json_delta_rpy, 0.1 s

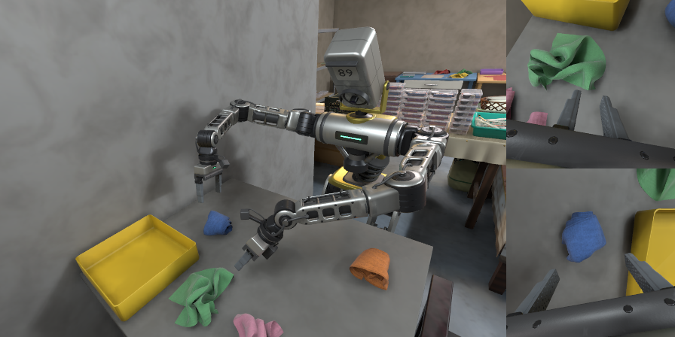R 512 -346 147, 20 6 -98, 94 28 20, 100. L 619 -77 70, 43 -45 -78, -90 -27 -34, 30. Base. Camera 943 330 637, -63 -63 -45, -68 73 -8

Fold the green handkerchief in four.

{"left": {"position": {"x": 4.3, "y": -3.4, "z": -4.8}, "rotation": {"roll": 0.0, "pitch": 0.0, "yaw": -1.3}}}
